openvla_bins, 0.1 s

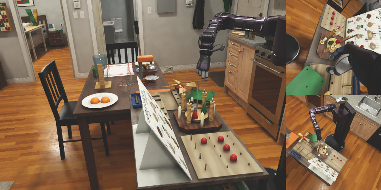R 333 -97 1218, 12 72 68, -34 68 -65, 27, tips 12 19 105, 20 59 105, 5 59 105, -8 33 55, -18 33 50. Base. Camera 617, -5 -91 -40

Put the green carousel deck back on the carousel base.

132 124 138 140 107 120 86 128 128 128 128 128 128 128 128 128 128 128 128 128 128 128 128 128 128
